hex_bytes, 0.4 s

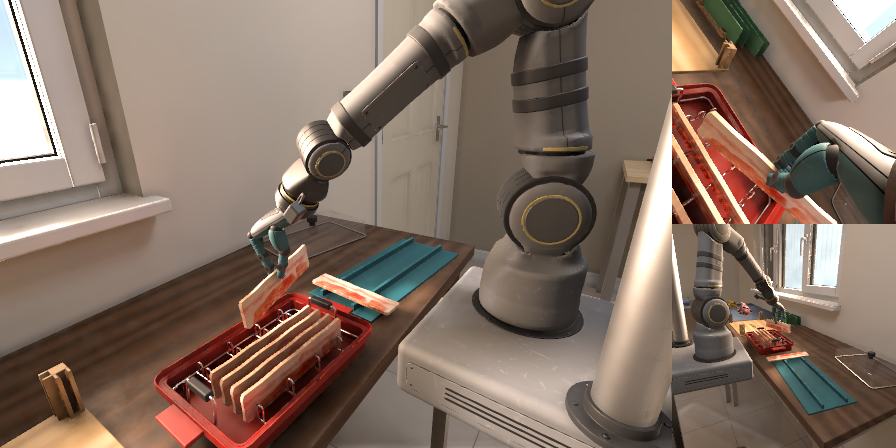R -109 267 515, 6 100 -2, -91 7 42, 1, tips 12 29 105, 17 42 105, 3 43 105. Base. Camera 410, -1 34 94, 100 3 0

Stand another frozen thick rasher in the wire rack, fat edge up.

9D081B8C071C8199E0FFF800800800800800800800800800800800800
